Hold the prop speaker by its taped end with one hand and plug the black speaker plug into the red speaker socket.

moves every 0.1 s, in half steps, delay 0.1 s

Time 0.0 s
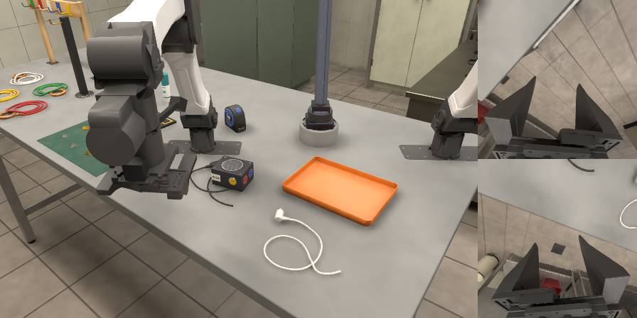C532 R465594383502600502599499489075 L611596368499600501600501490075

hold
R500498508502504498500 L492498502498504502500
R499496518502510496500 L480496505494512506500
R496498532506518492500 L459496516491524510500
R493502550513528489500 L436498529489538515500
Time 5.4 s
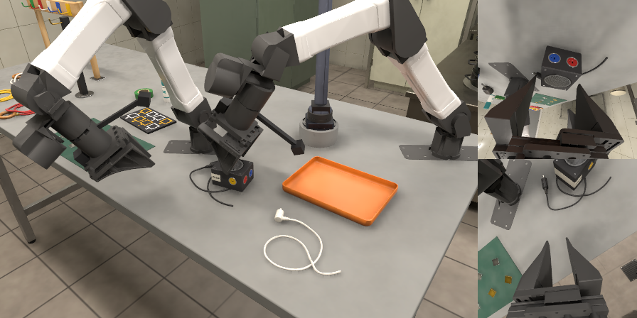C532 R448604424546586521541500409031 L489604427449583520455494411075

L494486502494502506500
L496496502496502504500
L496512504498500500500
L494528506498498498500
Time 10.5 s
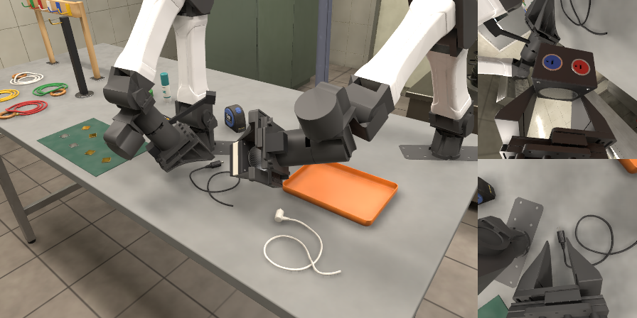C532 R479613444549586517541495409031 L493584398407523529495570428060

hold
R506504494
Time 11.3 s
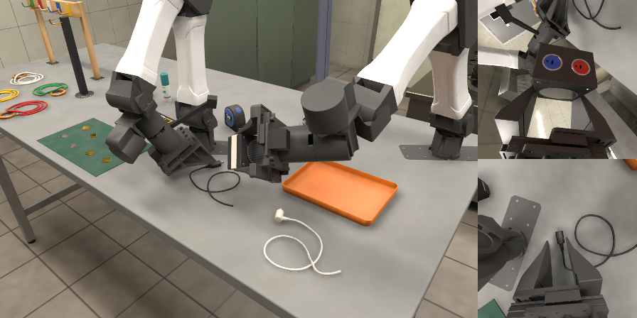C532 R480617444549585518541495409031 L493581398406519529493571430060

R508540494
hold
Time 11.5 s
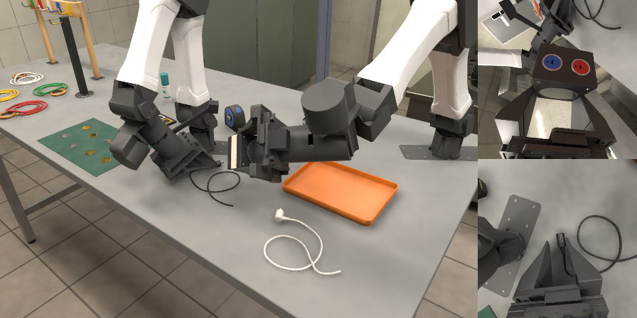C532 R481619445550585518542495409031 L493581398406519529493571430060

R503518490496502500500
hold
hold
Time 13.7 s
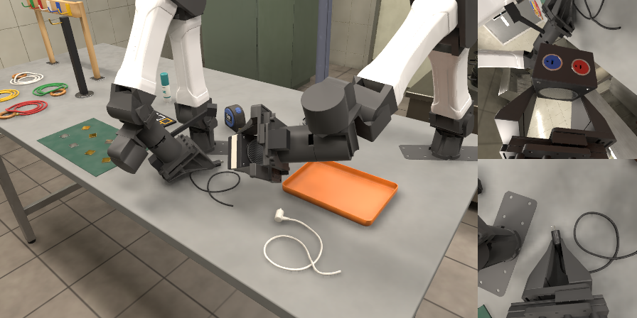C532 R480619443550585518541495409014 L493581398406519529493572431060

R507466478492496500500 L495496486514494493500
R509454474484486503500 L491502480519490489500
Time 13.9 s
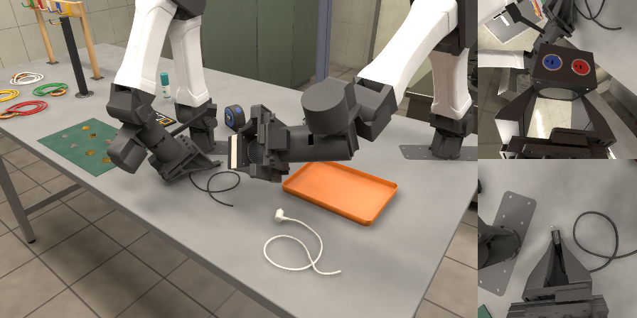C532 R480618442549585517542494409014 L493581398406519529494573432060

R509446472478476509500 L489504475523488485500
R507444472473470513500 L487506471527486485500
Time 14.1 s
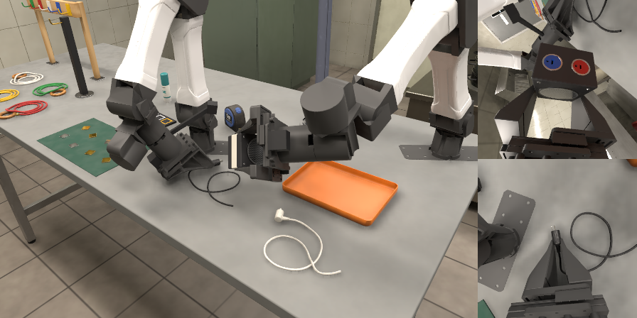C532 R480616440547587516546491412014 L492581398406520529496575434060

R505442474471466517500 L489510473531486482500
R505444476469464518500 L491512474533486482500
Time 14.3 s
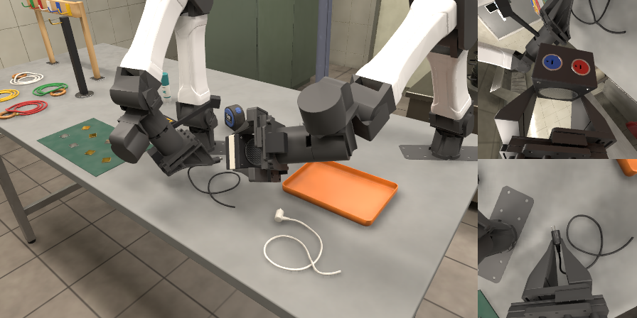C532 R480612437542590512553486416014 L492581397407522528500578438060

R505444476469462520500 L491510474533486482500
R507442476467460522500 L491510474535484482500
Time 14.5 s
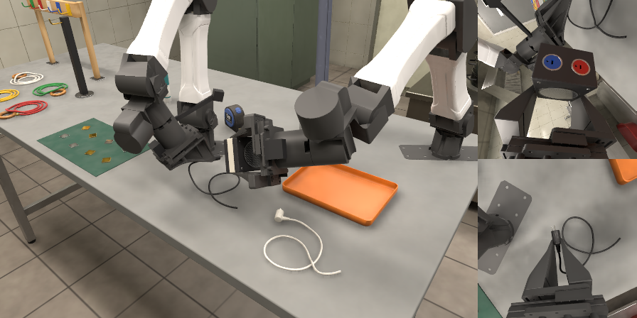C532 R481609435538592508560482422014 L491582396407524527504582443060

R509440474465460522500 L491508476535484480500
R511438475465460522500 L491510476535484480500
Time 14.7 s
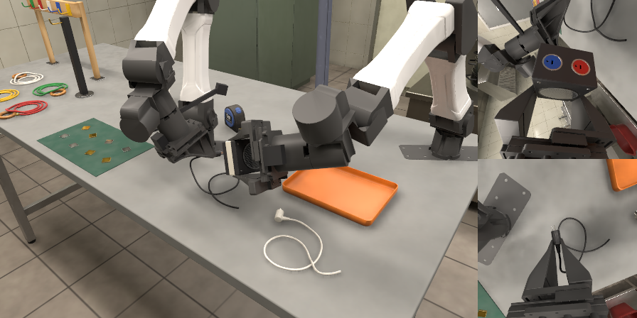C532 R482605433533594503567479429014 L491583395407525527508585448060

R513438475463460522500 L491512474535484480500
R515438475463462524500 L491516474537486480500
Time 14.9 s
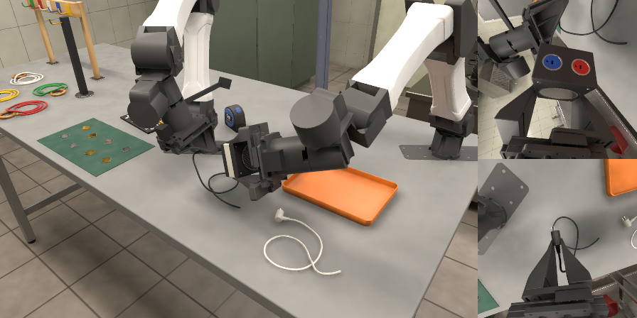C532 R484601431529596497575476438014 L490583394408528526513588454060

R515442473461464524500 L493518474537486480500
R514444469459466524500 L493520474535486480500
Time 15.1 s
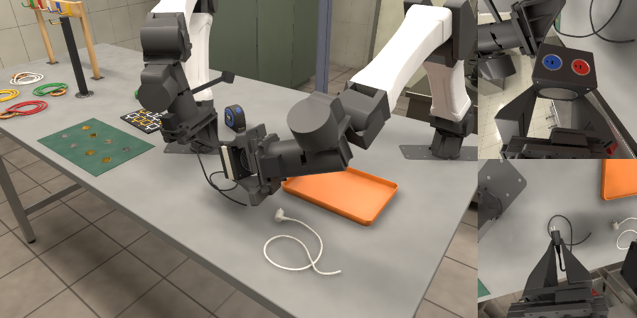C532 R486597429525596491581474448014 L490584393408529526517590460060

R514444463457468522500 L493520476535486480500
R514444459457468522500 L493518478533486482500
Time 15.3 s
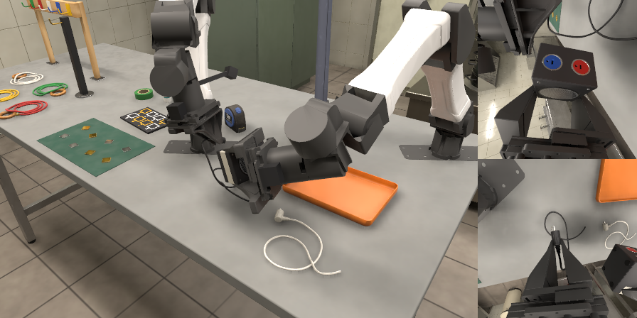C532 R487593427522596484586473457014 L490586392409531526522592467060

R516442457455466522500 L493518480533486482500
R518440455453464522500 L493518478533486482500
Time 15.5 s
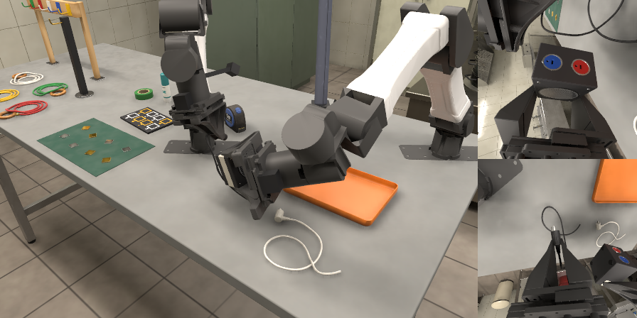C532 R489590425520596478590474465014 L489587392409533526526593473060

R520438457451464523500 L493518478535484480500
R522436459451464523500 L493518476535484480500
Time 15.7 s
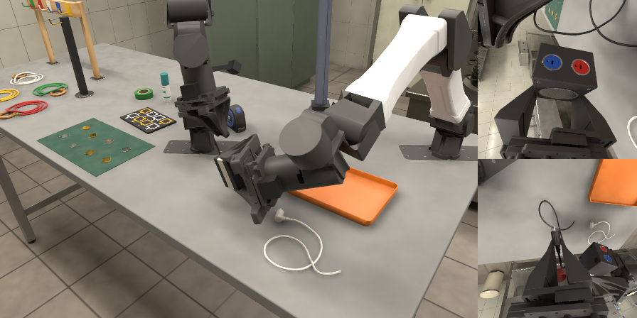C532 R491587423518594471594475476014 L489588391410535527530593479060

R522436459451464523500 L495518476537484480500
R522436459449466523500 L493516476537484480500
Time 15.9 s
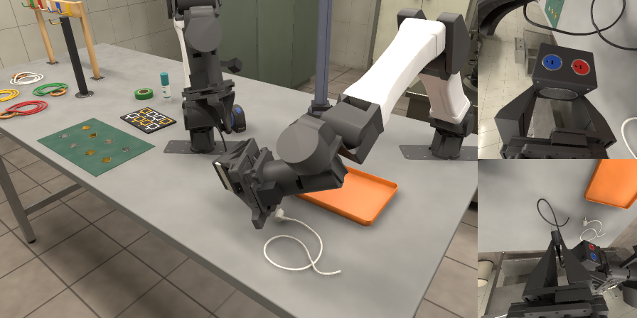C532 R493583422517592464597477487014 L488589391411537527534593486060

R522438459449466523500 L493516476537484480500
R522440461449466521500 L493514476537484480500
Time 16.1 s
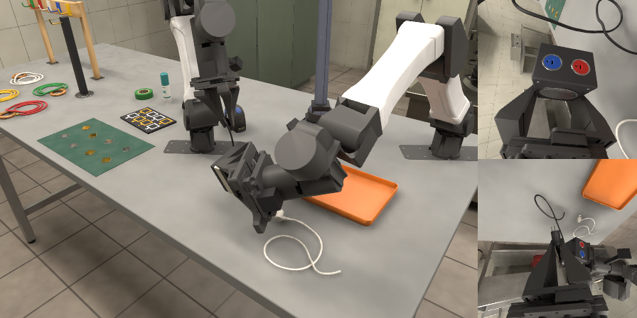C532 R495580420516589457598481497014 L488590390412538527538592494060

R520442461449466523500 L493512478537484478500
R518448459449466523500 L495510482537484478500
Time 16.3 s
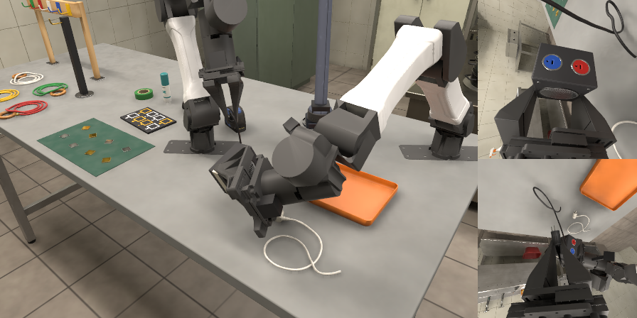C532 R497577419516585451599486507014 L487591389412540528542591501060

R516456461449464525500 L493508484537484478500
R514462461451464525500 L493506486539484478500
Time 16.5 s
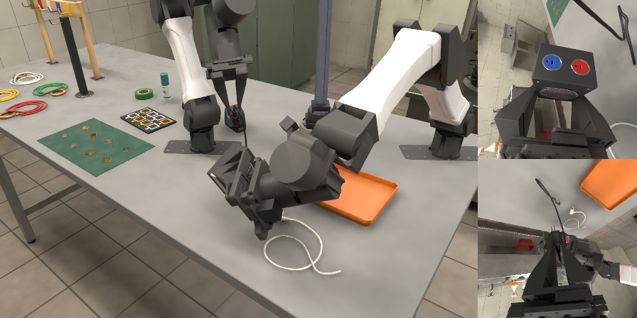C532 R499575418516581444598492517014 L487592389413542528545589508060

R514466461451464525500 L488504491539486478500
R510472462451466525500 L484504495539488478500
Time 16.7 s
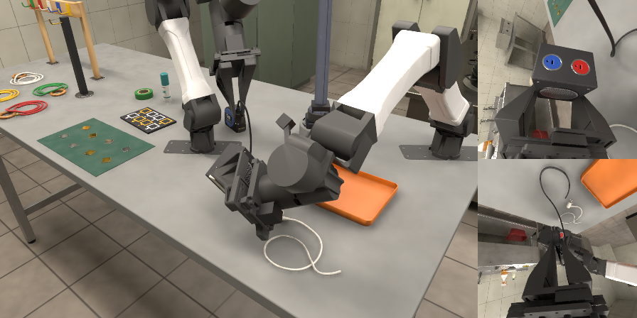C532 R500572416518576437597498526014 L486592388414543529548586515060

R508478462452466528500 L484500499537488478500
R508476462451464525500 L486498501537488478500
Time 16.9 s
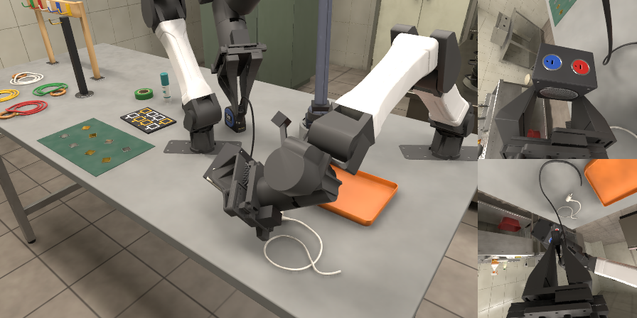C532 R501571414520571432594506533014 L485591388415544530551583522060

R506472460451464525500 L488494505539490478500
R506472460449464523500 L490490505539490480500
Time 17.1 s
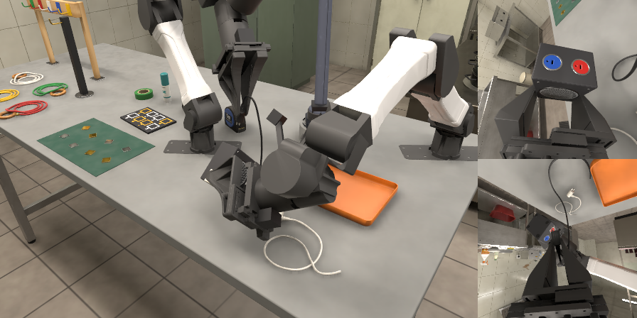C532 R501570413522565428591514540014 L485591388417546531554579528060

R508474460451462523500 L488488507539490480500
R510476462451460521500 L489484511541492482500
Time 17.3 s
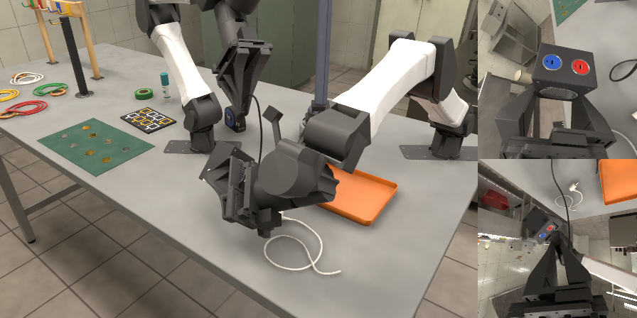C532 R501569411525559423587522545014 L484590388418546532556575535060

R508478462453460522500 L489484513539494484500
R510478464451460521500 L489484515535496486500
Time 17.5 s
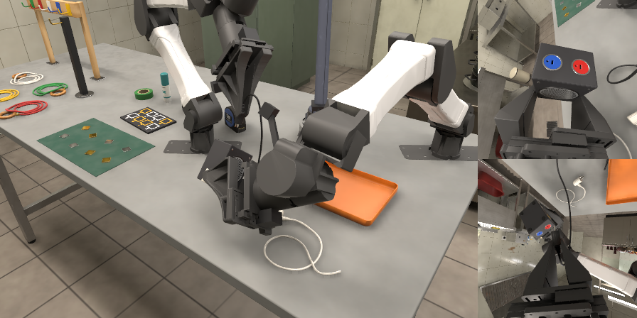C532 R501569409528553420582531549014 L484589388418547533558571541060

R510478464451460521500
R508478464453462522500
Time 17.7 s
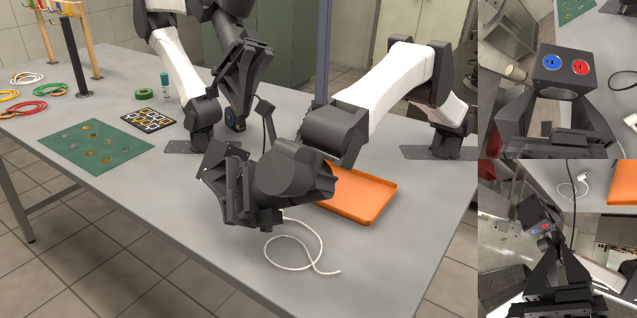C532 R501568408532547418576539552014 L483588388419548534559567545060

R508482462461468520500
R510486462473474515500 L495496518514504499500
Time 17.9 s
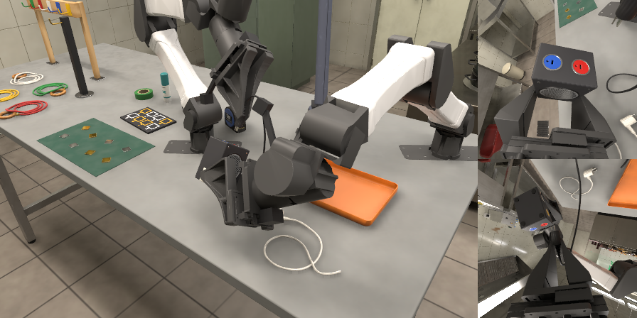C532 R501568406535542416570547553014 L483588388420549534560565548060

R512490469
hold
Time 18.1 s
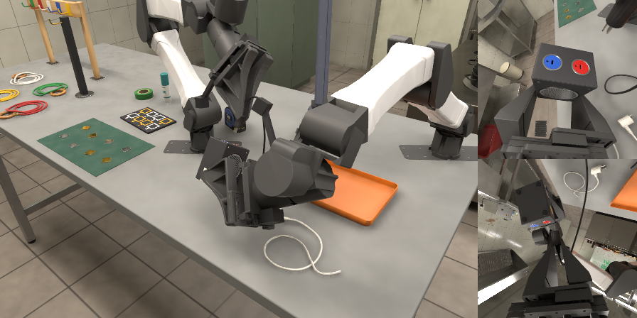C532 R501567403538539416566552554014 L484588388420549535560564548060

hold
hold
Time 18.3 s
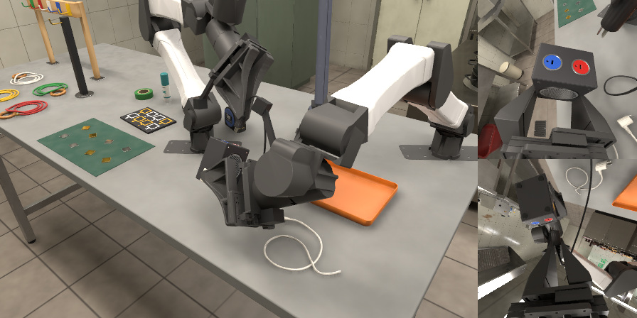C532 R502566402539537416565553554014 L484588388420549535560564548060

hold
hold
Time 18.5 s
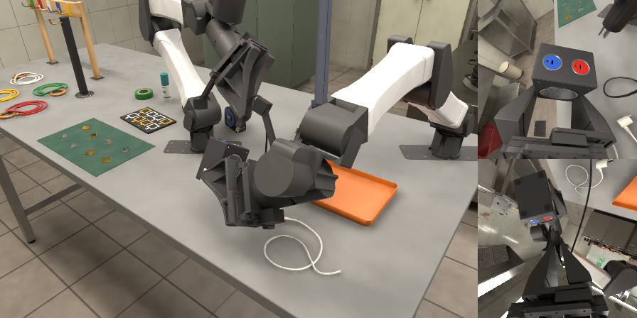C532 R502566402540537416564554555014 L484588388420549535560563549060

R502506494498498502500
R502506494
R507506490 L499496516508508502500
R511508487 L505496518508510502500
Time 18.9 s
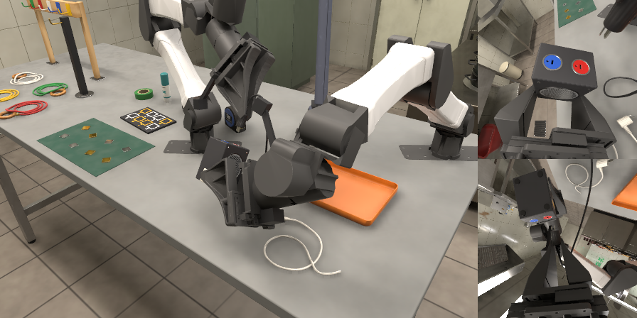C532 R502566402540537416564554555014 L484588388420549535560563549060

R515508483 L511498523508512502500
R517510479 L513498527510514503500
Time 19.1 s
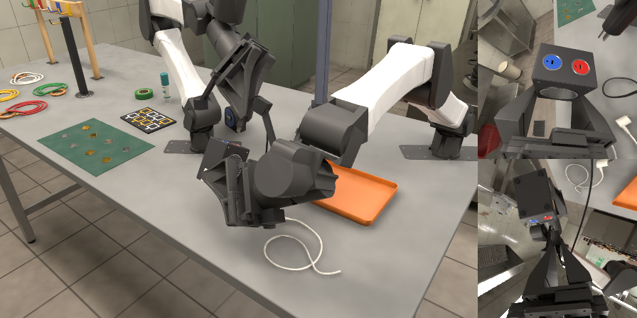C532 R503566401540537417564554555014 L484588389421550536561562549060

R517508477 L515496529510516503500
R515506477498500500500 L516496531512516503500
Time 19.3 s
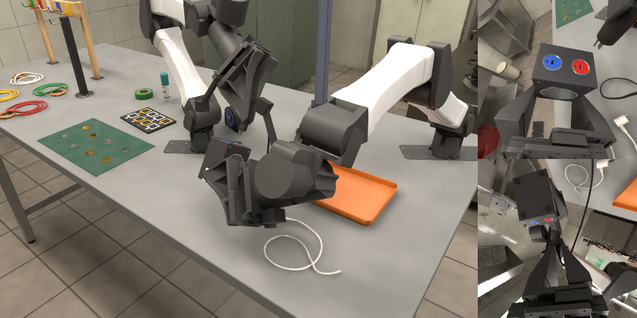C532 R504567400540538417563554555014 L485588389422549537562562548060

R513504481
hold
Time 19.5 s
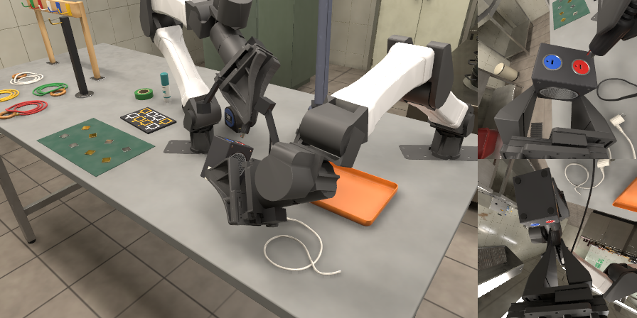C532 R505568399540538417563554556014 L486589391423550540563561548060

L505494516508510504500
hold
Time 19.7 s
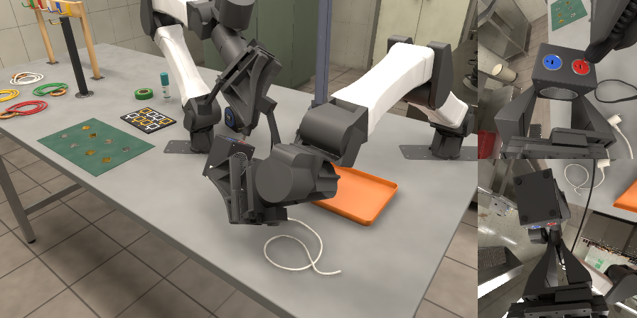C532 R505568399540538417563554556014 L486589391423549541564560548060

hold
hold
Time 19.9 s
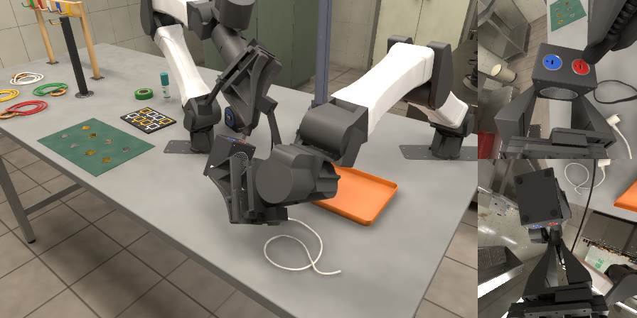C532 R505568398540538417563554555014 L487589392424550541564560548060

R504498496498502494500 L503490514510508505500
R506498498501504488500 L505488518514508503500
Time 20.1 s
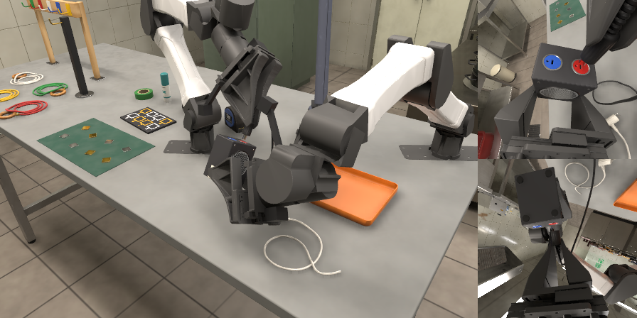C532 R505568398540538417564554555014 L487589392424550541565559548060

R504504500505506490500 L507480522516510505500
R500514502506506494500 L507472522516510507500
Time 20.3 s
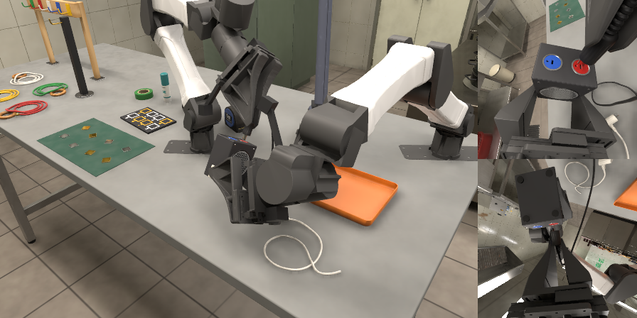C532 R505568398540538417565553555014 L487589392424549543565558549060

R494520502506504500500 L505468522513512511500
R490526501506502508500 L503464522511512513500
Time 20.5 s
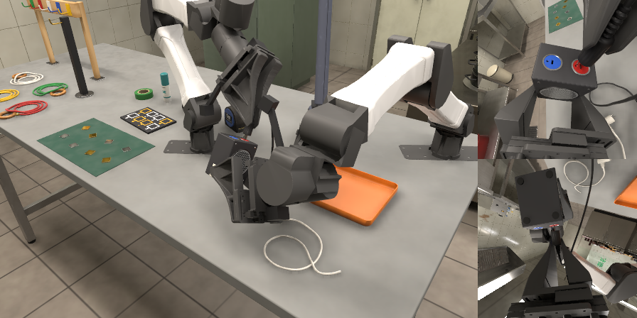C532 R505568398540538417566551555014 L488588393425549544566557549060

R488526501505502510500 L503464522
L503464522509512513500
R488530503505500512500 L505462524
R488532503 L505460524509514513500
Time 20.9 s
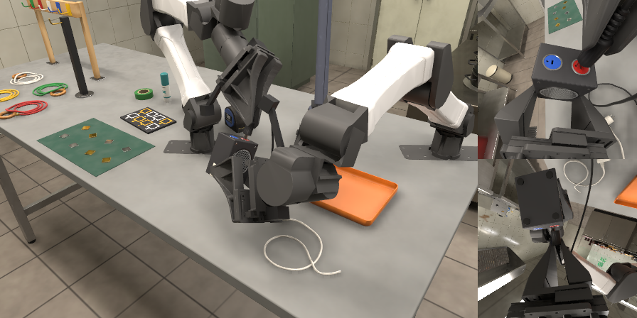C532 R505568398540538416566552555014 L488588393425549544566557549060

R488532503507500514500
R488532503
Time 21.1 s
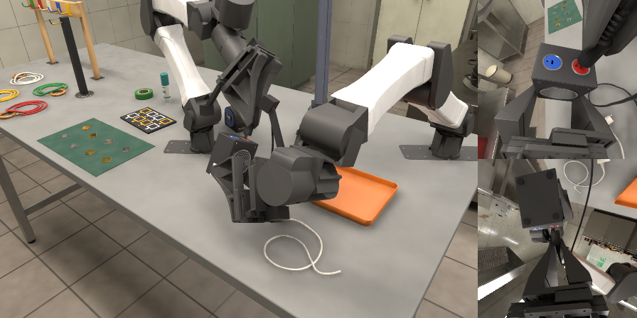C532 R505568398540538417565552555014 L488588393425549544566557549060

R486532503507502512500
L503462524
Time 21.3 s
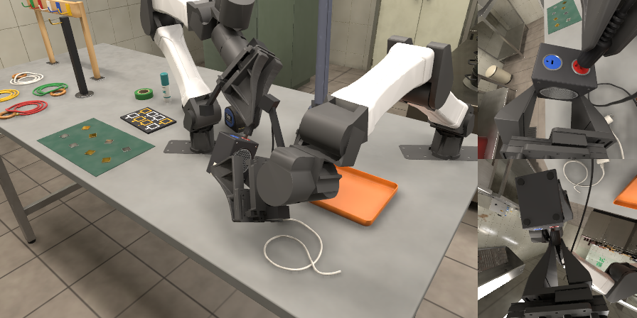C532 R505568398541538417565552555014 L488588393425549545566557549060

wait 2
R484536503509504511500 L503458522509512515500
R482542505513506511500 L503452522
R473560511523510513500 L505436528511512519500
R463582518531512518500 L506416534513514523500
R455598524539516522500 L510400541515518527500
R444608533545518524500 L512384547517520529500
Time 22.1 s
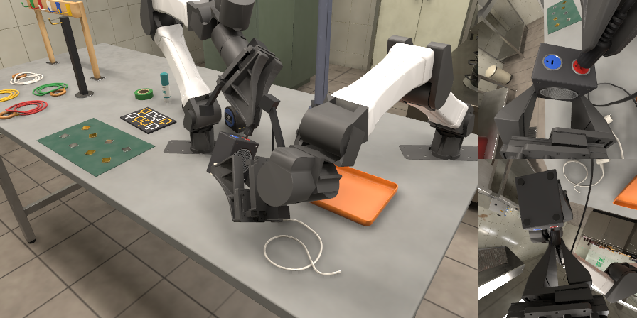C532 R505569398540539417565551556014 L488588393425549544566557549060

R434620539549520529500 L513364553518522533500
R425630548554522533500 L517346557520526537500
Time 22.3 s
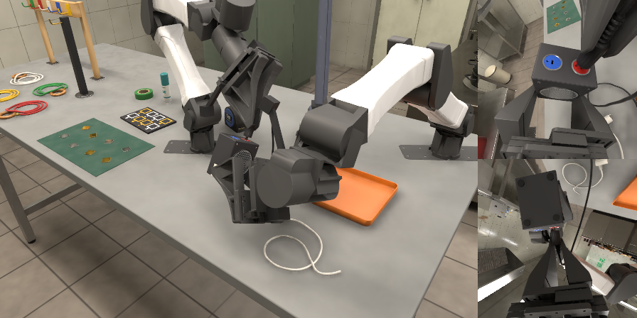C532 R505570398540540418565550556014 L488588393425549545566557549060

R415644556560524539500 L521328563524528541500
R406658565566526547500 L524312569526532545500
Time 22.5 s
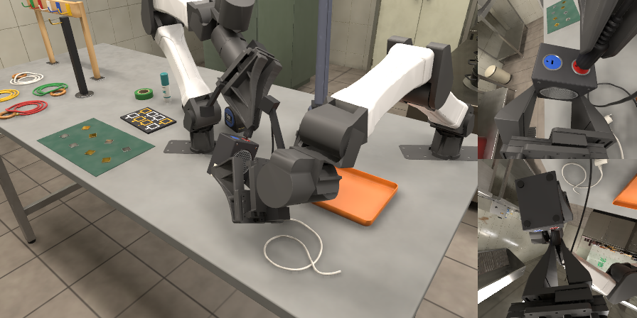C532 R505570398540541418566549557014 L488588393425549544566557549060

R396672575569526554500 L530296578528536548500
R383686586575528560500 L536278586531540552500
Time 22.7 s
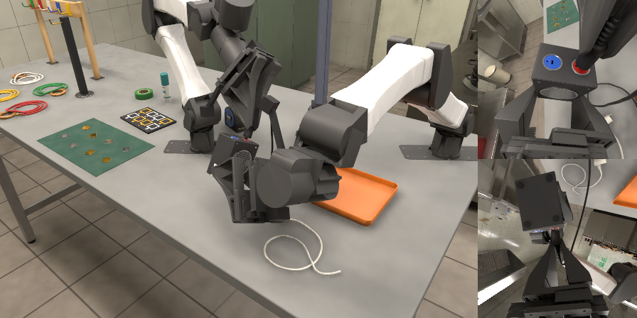C532 R505571398540542419567548557014 L488588393424548544566557550060

R365702601585530569500 L545252594535546560500
R348718616592534577500 L553228603537550566500
